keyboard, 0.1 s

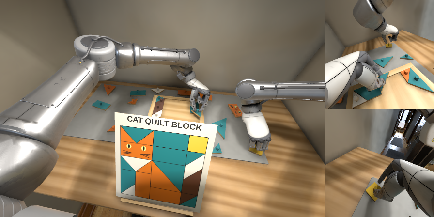R 389 486 277, 36 93 -6, -15 0 -99, 11, tips 15 31 134, 16 70 135, 7 47 80, -11 43 71. L 170 464 452, -6 93 -37, -99 0 16, 1, tips 16 -37 134, 17 -62 136, 7 -47 73, -11 -45 65. Base. Camera 543, 0 71 70, 100 0 0

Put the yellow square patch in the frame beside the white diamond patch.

R> d1 f6 x4 thumb 0 2 0 index 0 -2 0 L> f6 x1
